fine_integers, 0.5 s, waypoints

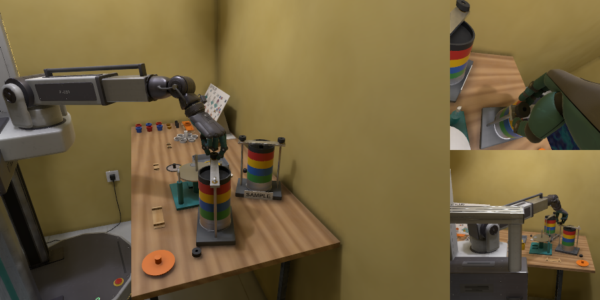R 546 -532 1017, -2 1 -100, 48 -88 -2, 32, tips 15 25 121, 24 71 123, 7 71 123, -9 31 78, -18 31 69. Base. Camera 204 -1240 1376, 43 80 -40, 88 -48 0
54603,-53221,101709,-30274,-7798,230,3153,1487,2463,12147,2371,7119,12323,654,7113,12275,-887,3118,7786,-1769,3143,6862,0,0,0

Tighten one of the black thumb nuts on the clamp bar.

54516,-53503,101838,-21698,-22633,90,1960,1490,3046,12219,2374,6305,12333,654,6430,12276,-874,3086,7782,-1769,3244,7062,1,5,2
